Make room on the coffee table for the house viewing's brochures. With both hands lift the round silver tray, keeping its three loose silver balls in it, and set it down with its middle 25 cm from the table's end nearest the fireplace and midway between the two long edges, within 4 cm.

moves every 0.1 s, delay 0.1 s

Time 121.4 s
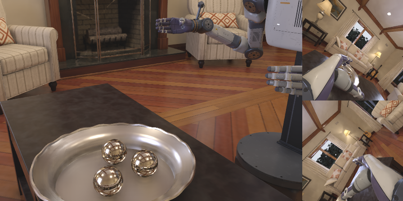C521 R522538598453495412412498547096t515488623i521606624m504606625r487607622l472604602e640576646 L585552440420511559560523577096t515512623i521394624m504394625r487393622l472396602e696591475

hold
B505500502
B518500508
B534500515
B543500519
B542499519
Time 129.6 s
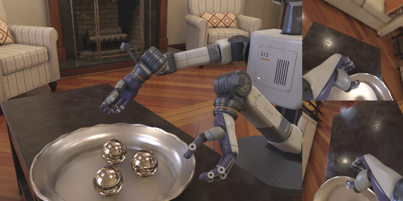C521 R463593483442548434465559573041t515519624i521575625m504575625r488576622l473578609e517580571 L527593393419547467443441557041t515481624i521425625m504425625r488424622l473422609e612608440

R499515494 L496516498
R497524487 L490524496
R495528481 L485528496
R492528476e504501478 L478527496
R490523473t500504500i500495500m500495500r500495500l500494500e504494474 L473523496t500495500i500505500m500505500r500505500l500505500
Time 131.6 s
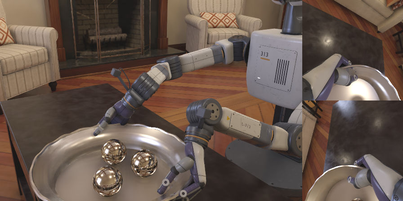C521 R456610465442548434465559573006t515534624i521558626m504553626r487552622l473554609e521579553 L510611390418548467443441557003t515464625i521444627m504447625r488446622l472445609e605605445

Rt500505500 Lt503470487i499515492m500504496
Rt500502500m500499499l500499500 Lt503470486i499516493m500505497r501505497
Rt501510496i499493498m500495498r500497499l500498500 Li498517492r501507497l501501500
Rt502521491i499487495m501492496r501496498 Lm501505498r501506497
Rt503529486i499483493m501490495r501495497
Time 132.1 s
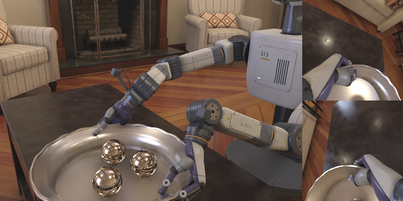C521 R456610465442548434465559573002t515538624i521557625m504552626r487551622l472552609e521579553 L509611390418548468443441557000t516460624i521445625m504448624r487449622l472448609e605605445

R500501499500501501500r501495498 Lt502473487r501507497
R501501498498503504500m500490495l501499500 L499502500497496503500
R501502498496506506500e501501498 L499502501495493505500
R501502498496506506500 L499502501495493505500
R501502497497506506500i499483493r501494497e501497496 L498502502496494505500
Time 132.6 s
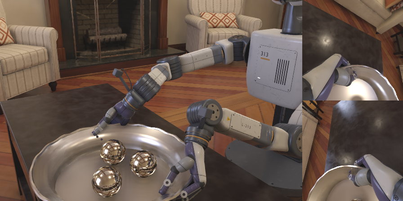C521 R456610465439545434464559573000t516541623i521556625m503551626r487551622l473550609e521579554 L510610390418545465443441558000t516459623i516446625m505448624r486449622l472449609e606607446

R501498496498506506500 L497498501496494504500t501475488i503518492m500506497r502506497
R501492496 L497493501
R500481495499505504500t501524488i500482492 L495481501496494503500
R498469494499505503500 L494469500497494503500t499474488i495516493m500504498r502506497l500501499
R495461493499504502500 L491461497497495502500e485473498
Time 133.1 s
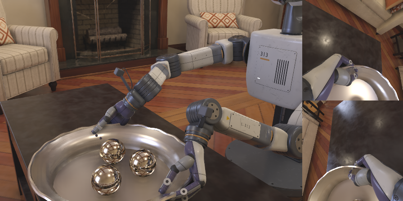C521 R456608465437543435465558573000t517543623i519557626m503552626r487551622l473550609e520577554 L509608389418544464443441557000t519460624i527445626m504450623r487450622l473449609e605606446

R493462492499504500500 L488462496497496501500t497474487i494518492e483468498
R492472492t500522489i503481492m502489494l501498499 L488471497e485472499
R494481493499503501500 L490480498499496501500t500476488i500520491m501505497l502500500e488479503
R498487494 L494487501t500477489i503521491r501507496l503501500
Rt498523489i499482492l500499500
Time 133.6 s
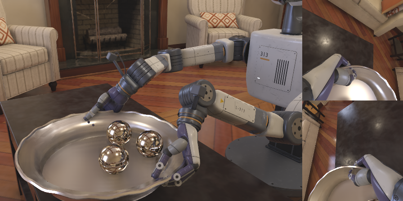C521 R451596462437544436466558574000t517542623i521557626m504551626r487551622l473550609e522569548 L504596386419544462442442557000t515458623i516444625m504448624r488449622l472449609e599594444

R503493498
hold
B500500499
B500500493
B500500482
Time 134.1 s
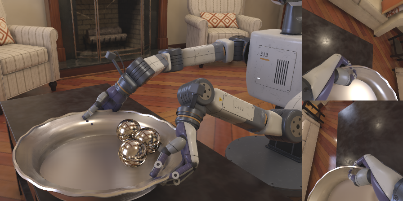C521 R450595462437544436466558574000t517542623i521557626m505551626r487550622l473550609e522569547 L504595386419544462442442557000t516458623i519444626m504449624r488449622l473449609e599593445

L499492504 B500500469
Rt496523489l501499499 Lm500506497r501506497l500501499 B500500456
Lt499478490 B500500445
B500500437
B500500430
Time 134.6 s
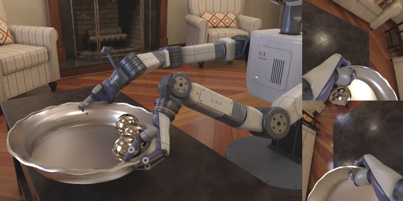C521 R441595487429544445476558578000t517542623i521557626m505551626r487550622l473550609e523569563 L485595405415544472449442563000t516458623i519444626m504449624r488449622l472449609e586593452

B499500426
B499500423
B500500423
B501500426
B500500431
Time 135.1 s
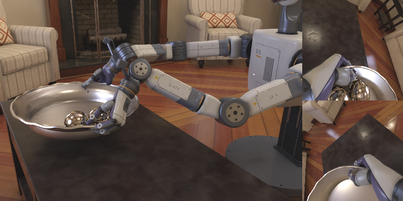C521 R434595546417544466498558581000t517542623i521557626m505551626r487550622l473550609e533569596 L453595455410544496468442575000t516458623i519444626m504449624r488449622l472449608e563593472

Rt495522489r501494497 Lt498478490l502501500 B500500438
B500500447
B500500457
B500500470
B500500483
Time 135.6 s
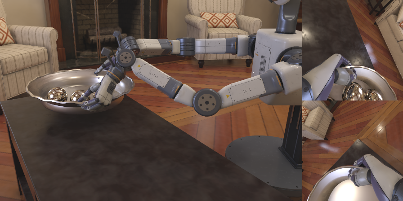C521 R438595592412544485516558580000t517542623i521557626m505551626r487550622l473550609e546569619 L438596499412544516485442580000t516458623i519444626m504449624r488449622l473449609e549593491

hold
hold
hold
hold
Rt494522489i498482491r502493497l501500500
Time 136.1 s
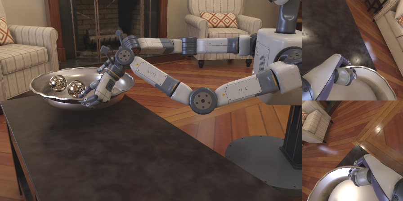C521 R440595597411544488518558579000t517542623i521557626m505551626r487550622l473550609e548569622 L437595505412544518487442580000t516458623i519444626m504449624r488449622l473449609e548593494

hold
Lt497479490i501521490r500506497
Rt496521490i503480491
hold
hold
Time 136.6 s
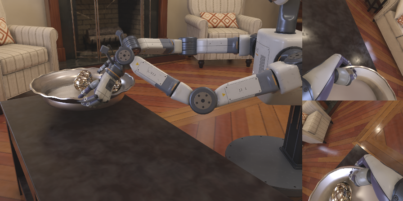C521 R440595598411544488518558579000t514542623i517556625m505551626r488550622l474550609e548569622 L437595505412544518487442580000t515458623i519444626m504449624r487449622l473449609e548593494

Ri500481491r500494497
R499494496 L499494504
R494496497i498483493m500491495r501494497l499500500 L494495505
R489500497t494524488i495485493e495493482 L488499506499498501500
R484504498501501501500e495492474 L483504507e493475509
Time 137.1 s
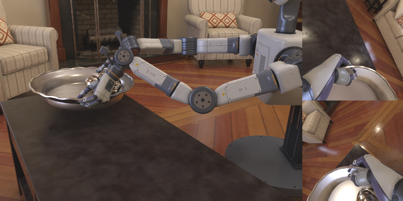C521 R439596598411544489519559579000t517540624i526557626m505550625r487549621l474550609e548569620 L436596505412544518487441580000t516459623i519444626m504449624r487449622l473449609e547592495

R481508498t495523489i496482492 L482508507500498500500e492469509
R483512497500501500500 L483511506e493468512
R487515497i498480492 L487513505e495472514
R492515496 L492514505499498501500t496479490l500501500e496475515
R496513496 L496511504
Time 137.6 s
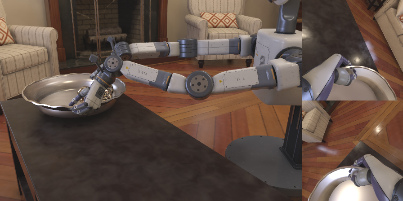C521 R430604599412545489519558579000t515541623i523558626m504550625r488550622l473550609e546569606 L427605506413545518486442580000t515458623i519444626m504449624r487449622l473449609e544580499

R498510496i493484493m500493496r501495497 L498507504
R500507496 L500503504
R500504495i493482491r500496498 L501503503
R500503494 L501504503
R500503494
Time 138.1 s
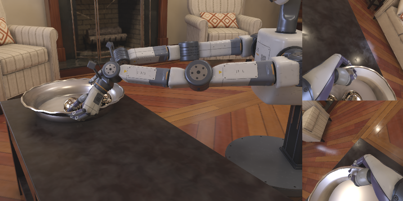C521 R428610600412545488520558579000t516541624i523557626m503550625r488549621l473550609e546570597 L425610507413546519487442580000t515459623i519444626m504449624r487450622l472450609e544573504

hold
Ri497480491m502492496r501495498
Lt495479490i500520491
hold
hold
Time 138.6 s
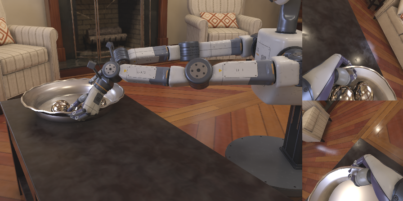C521 R428610600412546488520558579000t516541624i523557626m505550625r487549621l473550609e546570597 L425610507413546518486442580000t516459624i520444626m504449624r487450621l473450609e544572504

Rt497513495i497489496m500496498r501497499 Lt496488495i499511495m500503498r501503499
Rt500501500i500499500m500499500r500499500 Lt499499500i499501500m500501500r500501500
Rt500498500i501502500m500502500r500502500l500502500 Lt499502500i499498500m500498500r500498500l499498500
Rt499496500i501504500m500504500r500503499l500504500 Lt499503500i500496500m500496500r500496500l499497500
R499503495t499491500i500508499m500507498r499511500l499511501 Lt499509500i500490500m500492500r500488500l499487500
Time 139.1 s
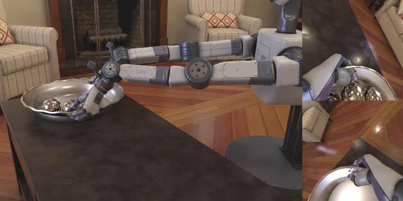C521 R429610600412546488520558579001t517539624i523559626m506551626r487550622l473551609e546570597 L425610507413546518486442580000t516461624i520443626m504449624r487449622l473449609e544572504

Rt499488500i499512499m499514500r500515500l499513500 Lt499513500i500487500m500487501r500485500l500484500
Rt499491500i498507499m499513500r501510500l500509500 Lt499510500i501493499m500489501r500490500
Ri498501500m499508501r501508500l500507500 Lt500505500i501499499m500493501r500494500l500493500
Rr500503500l500506500 Ll500497500
Ri499498500
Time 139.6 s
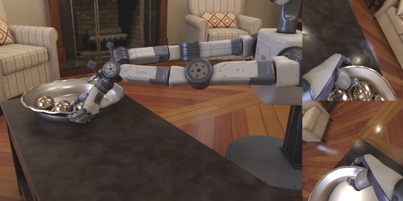C521 R428609600412545488519558579026t515527624i522569625m505567625r488565622l473565609e546571597 L425610507413546518486442581025t515473624i521432625m504434625r487434622l473432609e544572504

R501503496t500489501i500509500m499511500r500510500l500512500 L501503501t500510500i500490500m500489500r500490500l500489500
R505501499t500481501i500518500m500514500r500515500l500517501 L505501498t500518500i500482500m500486500r501485500l500484501
R513498503t500483500m500514500e501499545 L512498494m500485500e503538468
R521493509m500510500r500510500 L520492489i500491500m500490500r500490500
R529487514r500506500l500503499 L528486485m500494500l500496499
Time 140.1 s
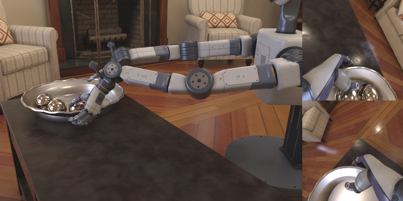C521 R430609600411545488519558579056t515511625i521583626m504580626r487580622l472585610e546571607 L427610506413545517486442580055t515488624i521417625m504420625r488419622l473416610e544582497

R537483517t500499500 L534481481
R541479517 L539478480
R544474516 L542475481e514521462
R544472513 L543473484e512514466
R543472510 L542472487
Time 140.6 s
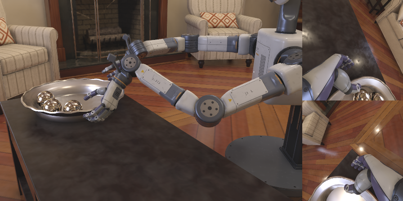C521 R449600607411544490520558579063t515508624i521586625m504586626r487586622l472588609e554567637 L446600497412545516486442580062t515492624i521414625m504415625r487414622l473412609e551598476

R537474507 L536474491
R526480503 L525480495
R514488501 L514489498
R505496500 L505496500
hold
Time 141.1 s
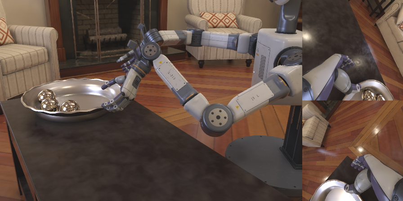C521 R466589610411544490520558579063t515508624i521586625m504586626r487586622l472588609e561562650 L462589493412545516486442580062t515492624i521414625m504415625r487414622l473412609e554601468

hold
hold
hold
hold
hold
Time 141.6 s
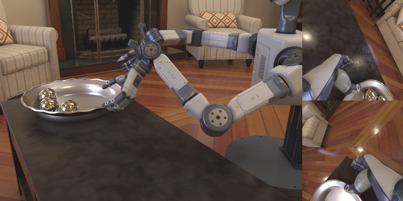C521 R466588610411544489520558579063t515508624i521586625m504586626r487586622l472588609e561562650 L462588493412545516486442580062t515492624i521414625m504415625r487414622l473412609e554601468

hold
hold
hold
hold
hold
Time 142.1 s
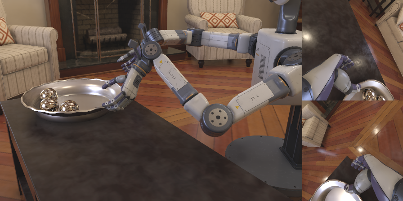C521 R466588610411544489520558579063t515508624i521586625m504586626r487586622l472588609e561562650 L462588493412545516486442580062t515492624i521414625m504415625r487414622l473412609e554601468

hold
hold
hold
hold
hold
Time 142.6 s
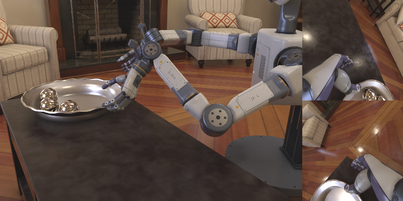C521 R466588610411544489520558579063t515508624i521586625m504586626r487586622l472588609e561562650 L462588493412545516486442580062t515492624i521414625m504415625r487414622l473412609e554601468

hold
hold
hold
hold
hold
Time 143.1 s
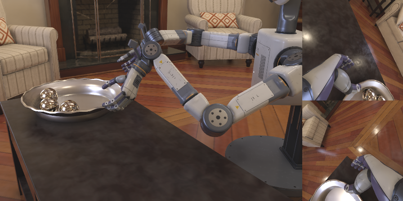C521 R466588610411544489520558579063t515508624i521586625m504586626r487586622l472588609e561562650 L462588493412545516486442580062t515492624i521414625m504415625r487414622l473412609e554601468

hold
hold
hold
hold
hold
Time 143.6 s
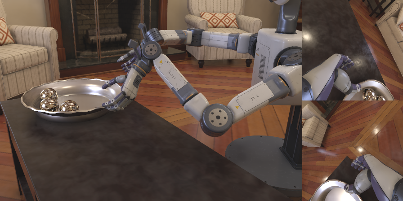C521 R466588610411544489520558579063t515508624i521586625m504586626r487586622l472588609e561562650 L462588493412545516486442580062t515492624i521414625m504415625r487414622l473412609e554601468

done
